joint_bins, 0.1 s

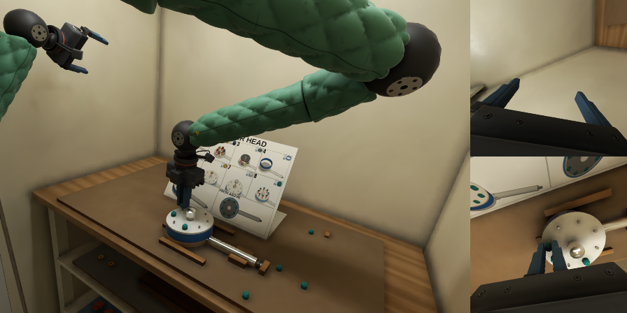R joints 61 77 -103 129 -124 64 97, 449 -396 90, 0 0 -100, -58 -81 0, 14. L joints 13 -5 -29 136 -11 -73 65, 664 -44 472, 93 -31 -22, 0 58 -82, 110. Torso joints 924. Base. Camera -244 -488 486, 95 -6 -32, -2 -99 12

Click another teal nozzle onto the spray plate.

128 128 128 128 128 128 128 0 128 128 128 128 128 128 128 255 128 128 128 128
